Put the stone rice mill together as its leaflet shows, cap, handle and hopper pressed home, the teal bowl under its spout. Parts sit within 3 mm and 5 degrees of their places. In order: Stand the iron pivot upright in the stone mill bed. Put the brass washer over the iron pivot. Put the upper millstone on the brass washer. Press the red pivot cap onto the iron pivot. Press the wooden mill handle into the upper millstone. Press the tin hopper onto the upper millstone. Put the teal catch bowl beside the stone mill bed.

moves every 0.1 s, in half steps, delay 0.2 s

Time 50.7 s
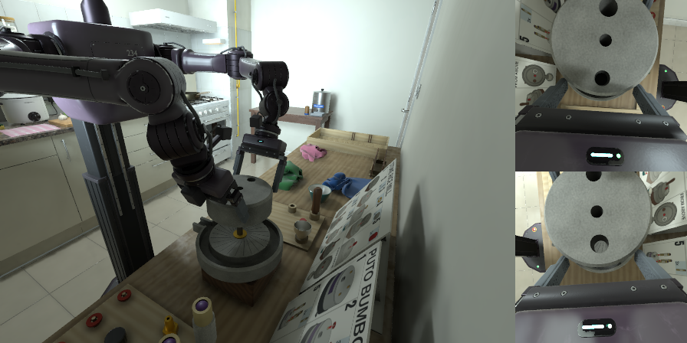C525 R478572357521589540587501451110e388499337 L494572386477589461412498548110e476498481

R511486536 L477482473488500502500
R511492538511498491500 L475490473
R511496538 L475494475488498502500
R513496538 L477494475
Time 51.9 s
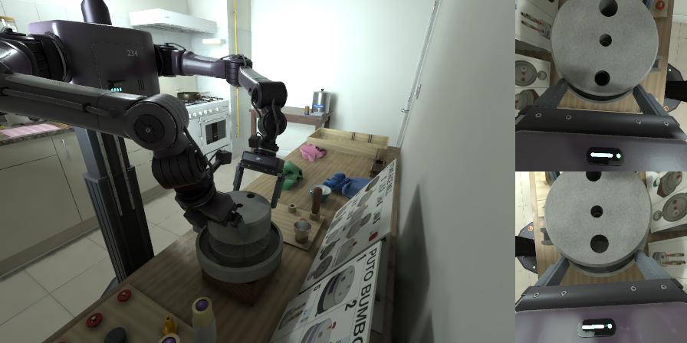C525 R478586357522589541588501452110e389504338 L494585386478590462412499547110e475504479

R513504538 L479504473
R513498536 L477498473
R515494536 L480492471
R513498536 L479496473
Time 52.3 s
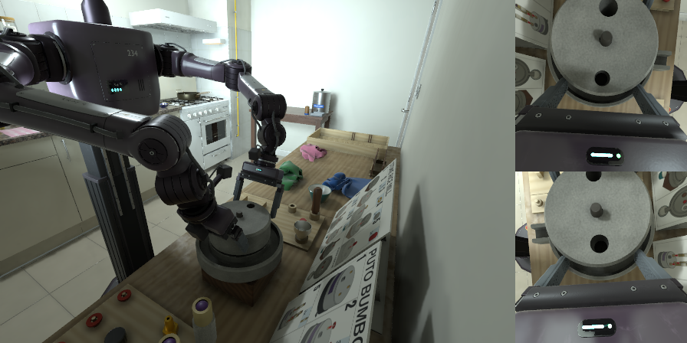C525 R478592357522589541588501452110e389508339 L494592386478590462412499547110e474507478

L479498473
hold
hold
R509498525 L486498480
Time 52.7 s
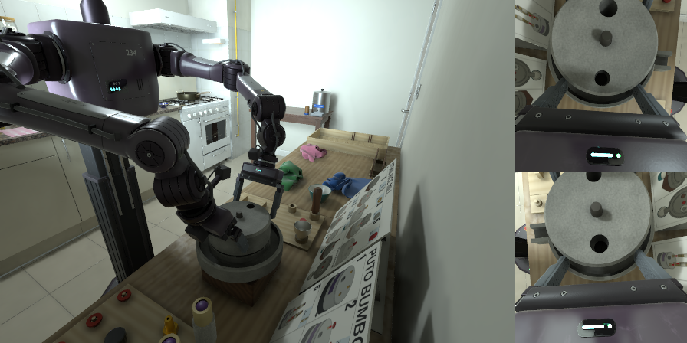C525 R478593357523588541588500452110e390508340 L493593386478589460412500547110e474508478

R504498513 L491498489
R498498500 L500496500
R493494489 L507492511
R488484480 L508482517
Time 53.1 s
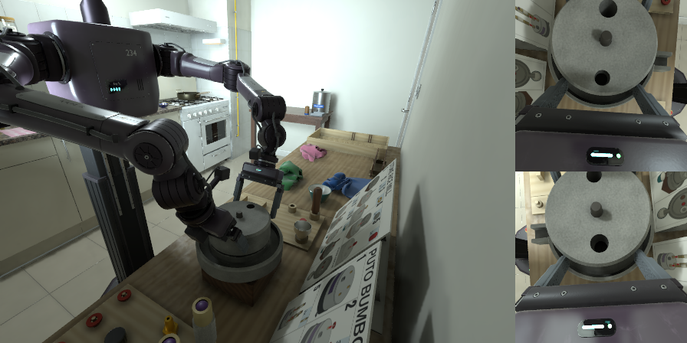C525 R478593357524587543588500452110e390509339 L493593386478588459412500547110e474508478

R486474484 L504476517
R489480494 L499482510
hold
R499496504 L499498504
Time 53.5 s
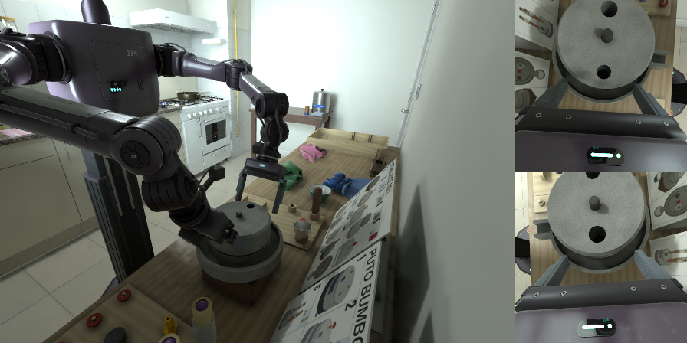C525 R476590353524586544588500452110e388507338 L495590388477587457412501547109e475507482

hold
hold
hold
R495496505 L495496505
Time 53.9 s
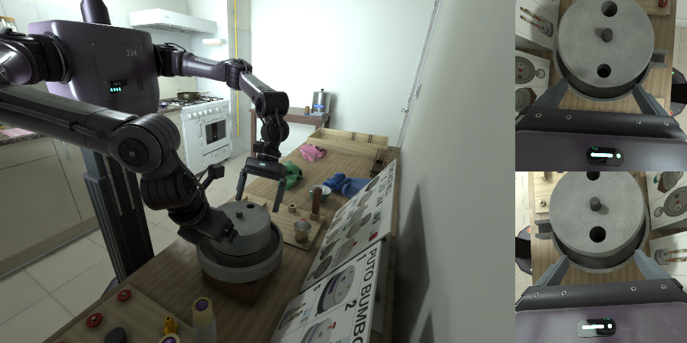C525 R476590353524586545588500452110e388507338 L495589388477587457412500547109e476507483

R495496507
L497498506
hold
hold
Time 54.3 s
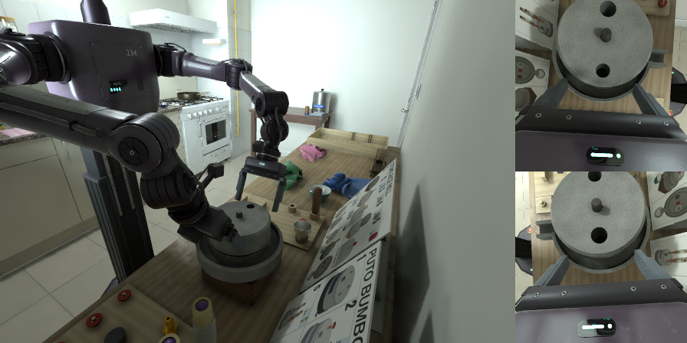C525 R476589354524586545588500452110e387507338 L495589389477587457412500547109e476507483

hold
R480494495500510500500 L510506515500490500460
R465488489500520500500 L525514527500480500460
R461486487500530500500 L526514530500472500460
R465488487500534500500 L523510525500468500500
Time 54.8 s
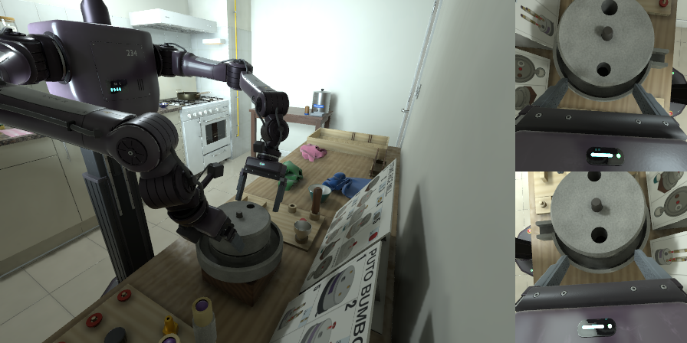C525 R475589353526586544586500450110e385507336 L496590390478587456411500545109e476508485

R468488486500536500500 L525512523502464500500
R470490486500538500500 L525512522502464500460
R470490486500538500500 L525512523500464500462
R468488486500536500500 L525512525500464500500
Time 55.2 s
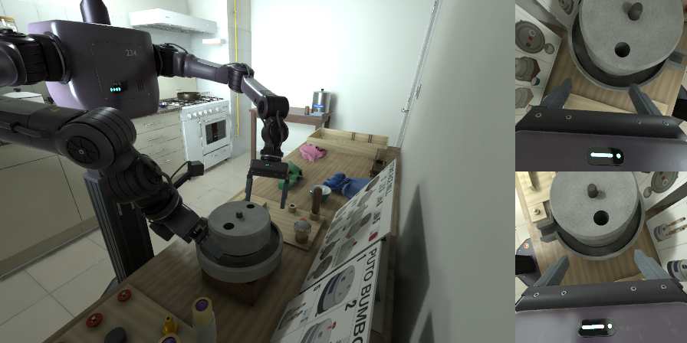C525 R467586350536586536571500430110e369509330 L503593395489588453402500522088e477511493

R465488487500536500500 L525510523500464500500
R466488485500536500500 L525510523500464500500
R468490486500536500500 L525510523502464500500
R468490486500536500500 L525512525502464500500
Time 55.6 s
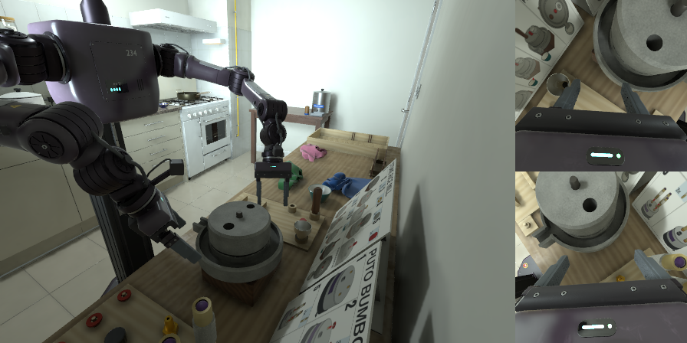C525 R460584346544586524548500412110e355509328 L509596400502588453400499494061e476514499

R466490485500536500500 L525512523500464500500
R466488485500536500500 L525514525500464500500
R466488485500538500500 L523512525502464500500
R466490485500538502500 L523514525502464500500
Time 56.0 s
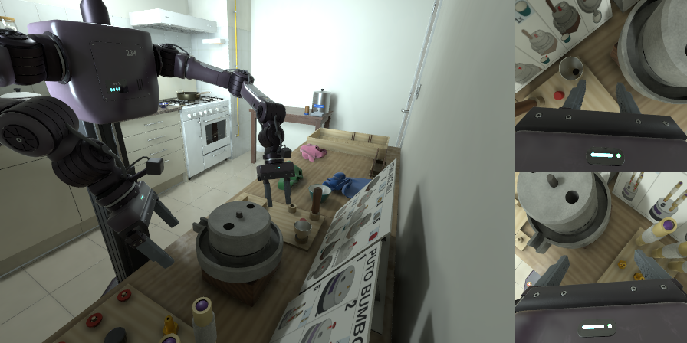C525 R453582342549586511521500402110e345507328 L514599405515588456406499466050e476517502

R466490485500536502500 L523514525500464500500
R466490485498534500500 L523516525500464500500
R464490485498528500500 L521516525502464500500
R465490489500518500500 L519516525502464500500
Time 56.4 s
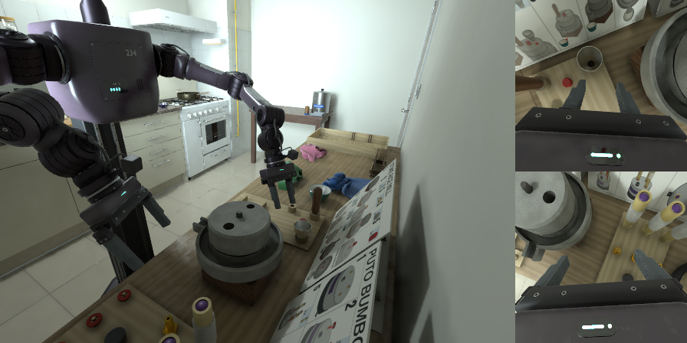C525 R445580338550587496492500400110e338505328 L520603410526589462419499442050e475520504

R478492495500510500500 L519518525500464500500
L519520525500464500500
L521520525502464500500
L521520525502464500500
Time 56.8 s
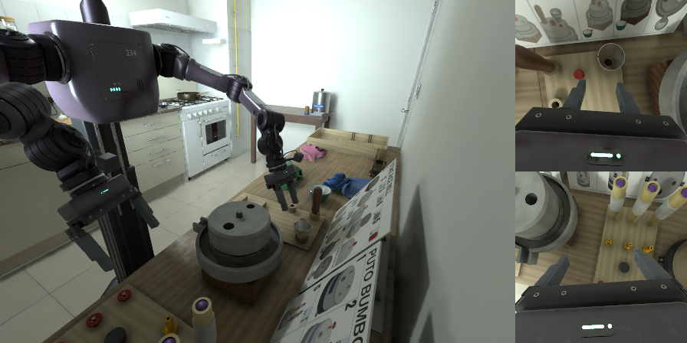C525 R439579335549586488477500403110e332503329 L525607415535589472438499421050e474523503

R500498502 L519520523502466500500
L517520522502466500500
L519524521500472500500
L520524519500482500500
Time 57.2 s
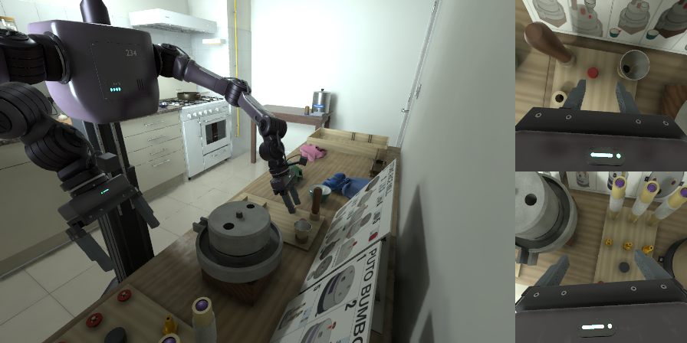C525 R439579335549587488477500403110e332503329 L530612420541590483462500407050e473526499

L512514514500492500500
L503502504500498500500
hold
hold
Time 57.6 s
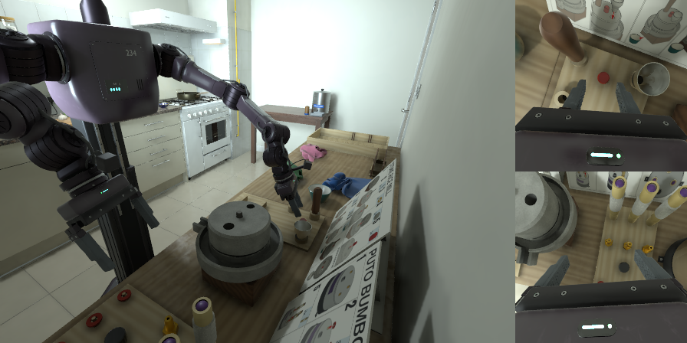C525 R439579335549587488477500403110e332503329 L534617423542590490476500403050e471528495

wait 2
R500498502
L500498502
R500498502
L500498502
hold
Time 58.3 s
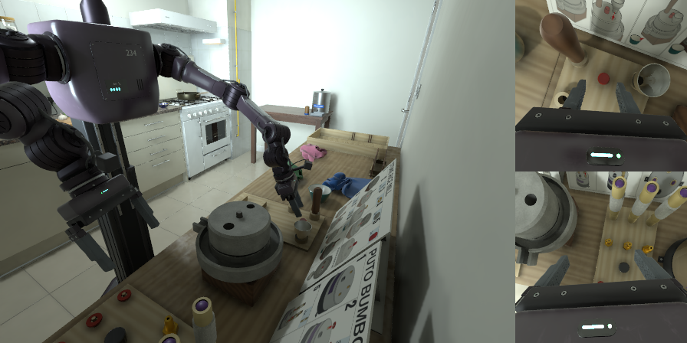C525 R439579335549587488477500403110e332503329 L534617423542590490477500403050e471528494

hold
L502512498
L509526493
R500500502 L513536494
L515538494
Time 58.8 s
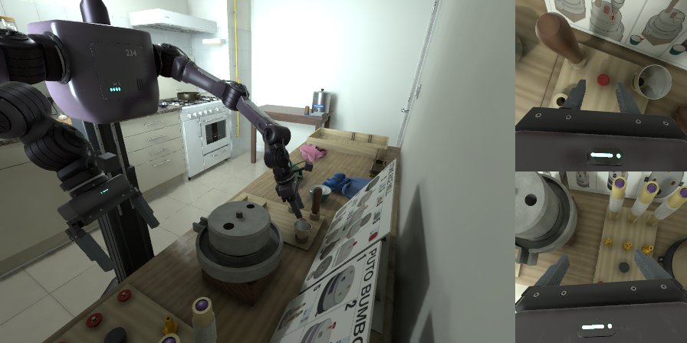C525 R439578335549587488477500403110e333503329 L535619423542590490477500403050e471528493

L510532497498500500500
L506520501
L503508504
hold
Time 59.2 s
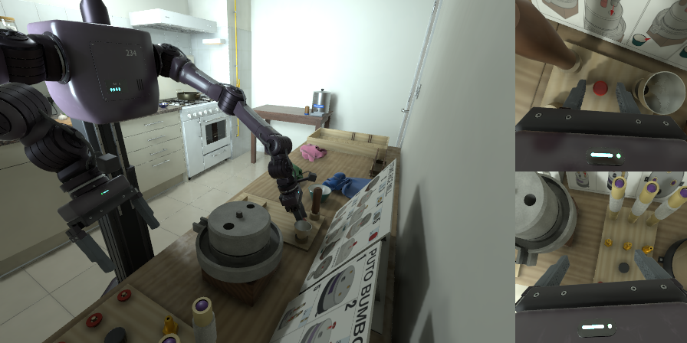C525 R439579335549587488477500403110e333504329 L538626421542590490477500403050e468531485

hold
hold
L498498502500500500460
L498498502500500500460
L497496504500500500460
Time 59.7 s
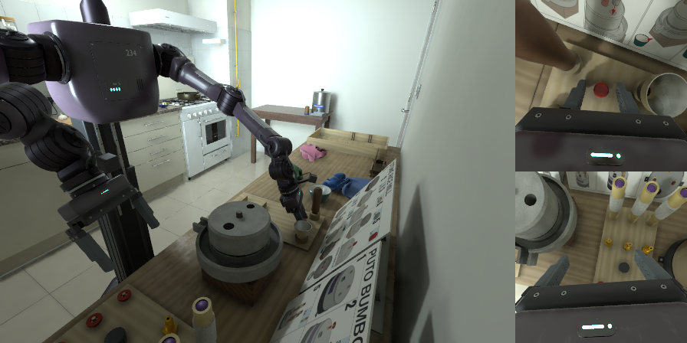C525 R439579335549587488477500403110e333504329 L539627421542590490477500403050e468531483

hold
L497498504500500500462
hold
hold
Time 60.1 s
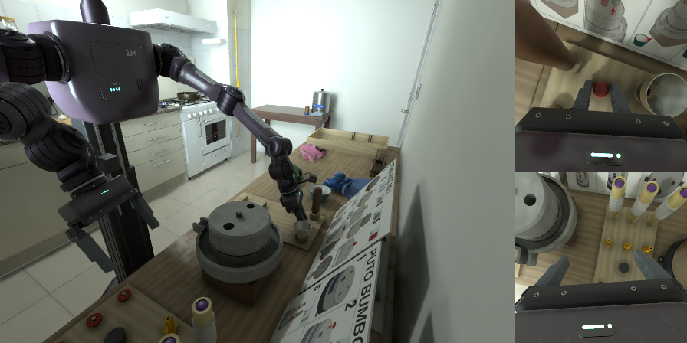C525 R439579335549587488477500403110e333504329 L539627421542590490477500403031e468531483

hold
L498486502
L496464501
L485440492498506500500
